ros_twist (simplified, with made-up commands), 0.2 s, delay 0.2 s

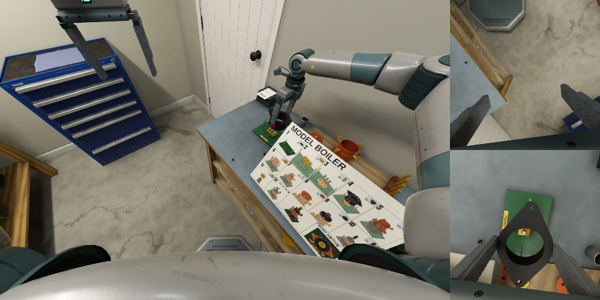R 709 -281 151, 0 0 -100, 60 -80 0, 96. L 568 276 442, 0 0 -100, -16 99 0, 128. Base. Camera 132 0 657, 59 0 -81, 0 -100 0

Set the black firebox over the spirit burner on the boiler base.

right_twist: {linear: {x: 0.004, y: 0.000, z: -0.075}, angular: {x: 0.00, y: 0.00, z: 0.00}}
right_gripper: {position: 0.091}
left_twist: {linear: {x: -0.002, y: -0.001, z: 0.001}, angular: {x: 0.00, y: 0.00, z: 0.00}}
left_gripper: {position: 0.128}
cmd_vel: {linear: {x: 0.000, y: 0.000}, angular: {z: 0.00}}
